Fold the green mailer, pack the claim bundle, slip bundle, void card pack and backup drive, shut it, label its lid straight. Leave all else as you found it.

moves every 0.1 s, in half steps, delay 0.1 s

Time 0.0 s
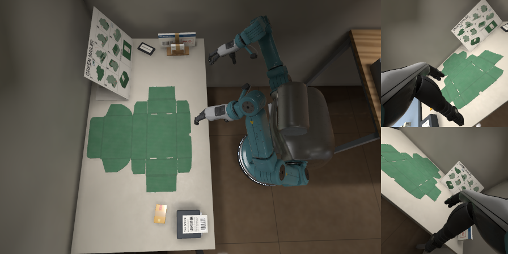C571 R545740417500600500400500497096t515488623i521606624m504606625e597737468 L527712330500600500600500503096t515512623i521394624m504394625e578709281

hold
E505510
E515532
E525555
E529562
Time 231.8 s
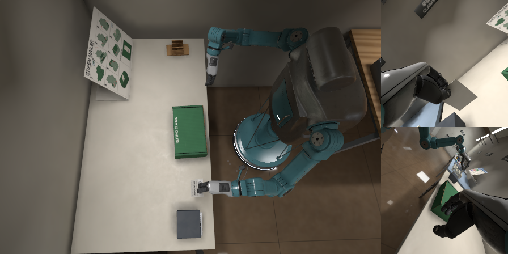C571 R536764413488599492487491401040t515520625i521574625m504574625e584760475 L517751276447585496584553507000t515458623i521447624m504446624e612777276

R569512571495512490500 L482496605501498492500e450502550
R569512573495512490500 L482500605500498498500
R569512573495512492500 L480504607500498504500
R569512571493510491500e598500552 L482506607497498512500
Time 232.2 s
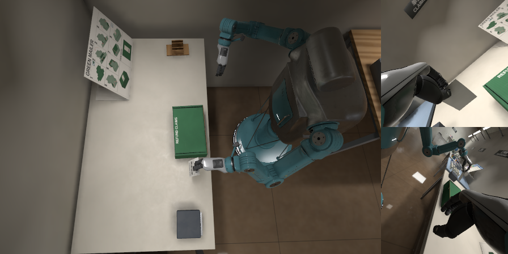C571 R549767427493599489479488403040t515520625i521574625m504574625e603761490 L514751296448585495585552508000t515458623i520447624m504446624e603778287

R563512565495510492500e591502537 L484508605497498516500
R539508541 L484510605499498518500e501516540
R513502515500502496500 L484510605498498520500e499504518
L482510603498498520500e493500517
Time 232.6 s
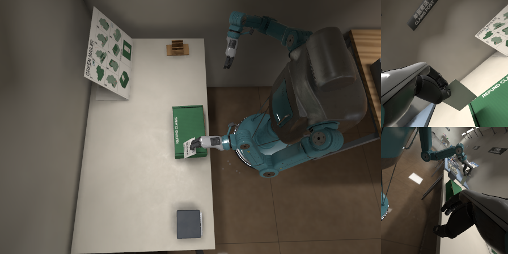C571 R558768436496599487474486405040t515520625i521574625m504574625e616762495 L510752319437578493577563509000t515458623i520447624m504446624e603782297

L484510605499498518500e483492519
L484510607499498518500e475486516
L485510597499498518500e469480514
L492508560499500512500e479486508
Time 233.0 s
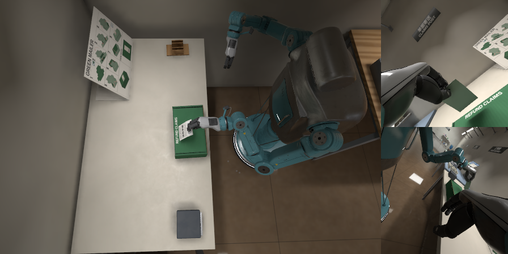C571 R558768436497599487474486405040t515520625i521574625m504574625e616761495 L506754343427567490567574509000t515458623i520447624m504446624e598779301

L498502520500500504500
L500500502
hold
R496502496t500504500i500498500m500497500 L498502502500502500500
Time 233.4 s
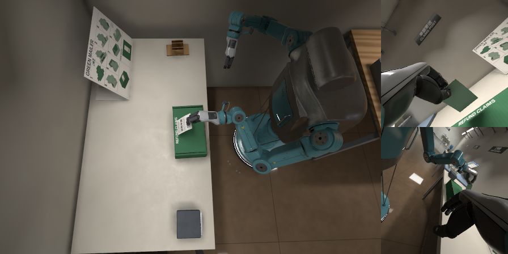C571 R558768436497599487474486405040t515520625i521574625m504574625e616761495 L505754344426567490566574509000t515458623i520447624m504446624e597778302

R472502466502502502500t500503500i500499500m500499500 L497508514500506500500e493492489
R447502434504502504500t501510498i500495499m500497499 L496516526500510500500e489488483
R436504417506502504500t500502500i500497500m500497500 L500532520e501498486
R434504415506502506500t500506499i500497500m500498500 L512544507e523516492
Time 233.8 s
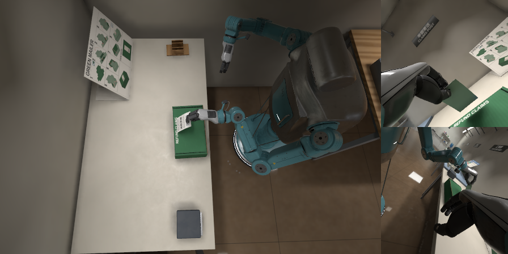C571 R547769422494599490473489404029t516526624i521570625m504571625e603762489 L505759348426567493566574506000t515458623i520447624m504446624e596777299

R434502415506504506500t499497501i500501501 L526550502e540530501
R434502415506504506500i500500501 L534548503
R434504415506502506500 L534548503
R434504415506502506500 L528544502
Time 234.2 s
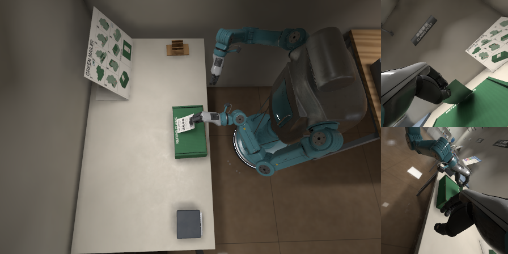C571 R535770406491599494472492404031t515524625i521570626m504570625e586763474 L511768349426567494566575506000t515458623i520447624m504446624e605783299

R434504415506504506500 L520542502
R434504415506504506500 L516538501
R434504415504502506500 L512536501
R434504415504502506500 L508528501
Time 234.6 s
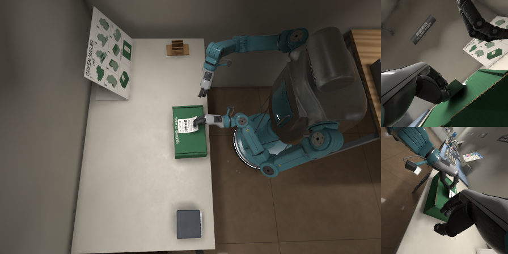C571 R520770388487599499470495405031t515524625i521570626m504570625e573760457 L515777349426567493566575506000t515458623i520447624m504446624e610786298

R434506415506504506500 L504516500
R434504415506504506500
R434504415506502506500
R434504415506502506500
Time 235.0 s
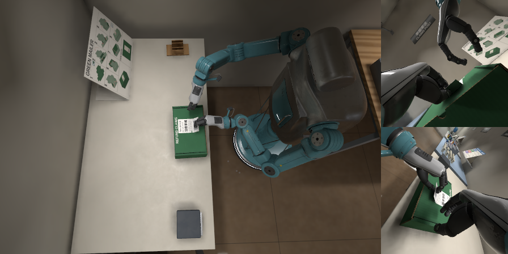C571 R504771368484599504468498405031t515524625i521570626m504570625e565752438 L516779349426567493566575506000t515458623i520447624m504446624e611787298

R434506415506504506500
R438504421506504506500 Lt499495498i500506498
R462502451
R487502483
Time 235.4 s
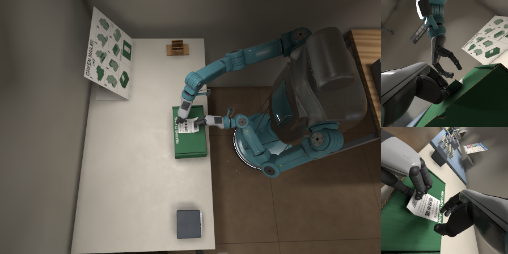C571 R494772355481598508466501406031t515524625i521570626m504570625e562741419 L516779349426567493566575506000t515459623i521447624m504446624e611787298

R498502500 L502500500
hold
hold
L500500500
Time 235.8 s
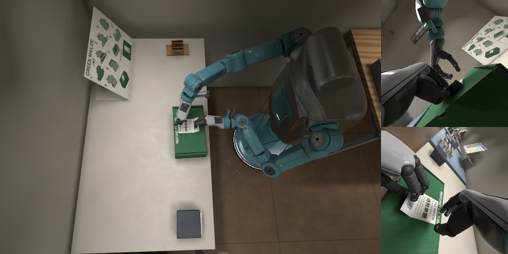C571 R494772355481598507466500406031t515524625i521570626m504570625e562741419 L516779349426567493566575506000t515459623i521447624m504446624e612787298

R505508486e502498500
R519524465e500498496
R523532460e500500496
R516532473e500502500
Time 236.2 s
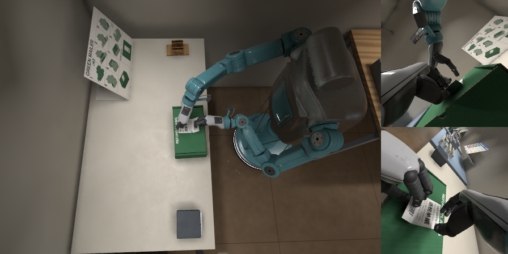C571 R497776350480598507466500406031t515524625i521570626m504570625e562741419 L516779349426567493566575506000t515459623i521447624m504446624e612787298

R505528490e500502502
R500524498e500502504
R500522502i500501500e502504504
Re502506502 Lt500494498
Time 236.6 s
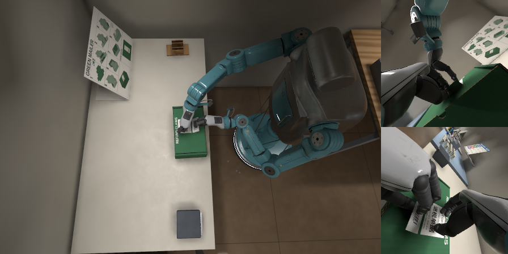C571 R498779348480598506466498406030t515524625i520567625m504570625e562740419 L516779349426567493566574506000t515459623i521447624m504446624e612787298

Ri501503500
Ri501504501
hold
R502520504t501499500i502504501 L500496500t500497499i500503499m500501499
L500492500t500500499i500500501m500501500
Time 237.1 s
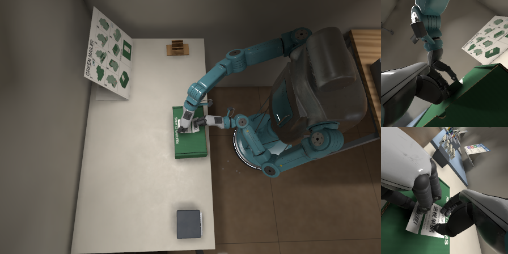C571 R498779348480598506466498406030t515524624i521568625m504570625e562740419 L516779349426567493566574506000t515459623i521447624m504446624e611787298

Ri502505501 L500488500t500501500i500499500m500499500
L500486500t500501500i500498500m500498500
Rt500499500i501505502 L502486500t500501499i500497499m500496500
L502488500t500501499i500496500m500496500
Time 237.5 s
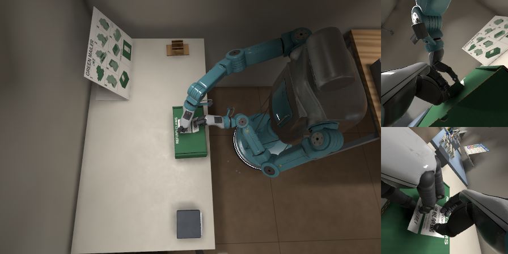C571 R498779348480598506466498406031t515524624i521568625m504570625e562741420 L516777349426567493567574506005t515464624i521445624m504444624e611787298

Ri501506502 L502488500t500507500i500491501m500491501
L502488500t500508500i500491501m500492501e492494495
Ri501507502 L502488502t500508500m500494501
Ri501508502 Li500497501
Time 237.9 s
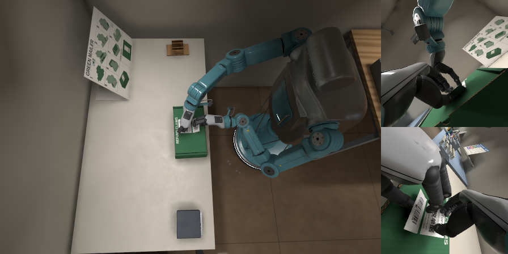C571 R498779348480598505466498406031t515523624i521568625m504570625e562741420 L515776349426567493566575506023t515474624i521436625m504436625e610786298

Lt500502500i500498501
Lm500499500
Ri501509501 Lt500499500
L504498500
